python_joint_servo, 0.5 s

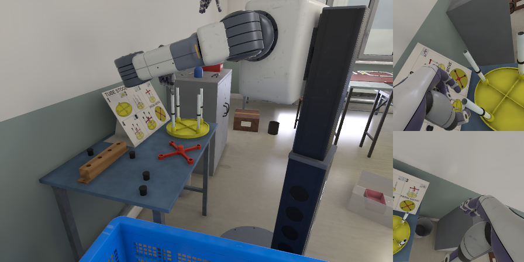R joints 120 55 -77 91 -94 98 -144, 544 -307 1373, 0 0 -100, 100 0 0, 96, tips 15 -12 123, 21 106 124, 4 106 125, -13 107 122, -28 104 102. L joints 72 18 -79 86 56 -58 37, 600 -64 989, -4 -11 -99, -81 58 -3, 21, tips 15 -22 124, 15 -72 125, 6 -43 74, -10 -40 65, -22 -39 59. Torso joints 760. Base. Camera -217 753 1273, 57 -71 -41, -78 -63 1
right.servo_j([2.102, 0.955, -1.339, 1.592, -1.635, 1.710, -2.517])
right.gripper.move(0.096)
right.move_thumb(0.015, -0.012, 0.123)
right.move_index(0.021, 0.106, 0.124)
right.move_middle(0.004, 0.106, 0.125)
right.move_ring(-0.013, 0.107, 0.122)
right.move_little(-0.028, 0.104, 0.102)
left.servo_j([1.256, 0.319, -1.379, 1.508, 0.981, -1.014, 0.640])
left.gripper.move(0.021)
left.move_thumb(0.015, -0.022, 0.124)
left.move_index(0.015, -0.072, 0.125)
left.move_middle(0.006, -0.043, 0.074)
left.move_ring(-0.010, -0.040, 0.065)
left.move_little(-0.022, -0.039, 0.059)
torso.move(0.760)
base.move(0.000, 0.000, 0.000)

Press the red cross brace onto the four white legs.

left.servo_j([1.290, 0.320, -1.356, 1.521, 1.014, -1.055, 0.635])
left.move_index(0.015, -0.073, 0.126)
left.move_little(-0.021, -0.039, 0.059)
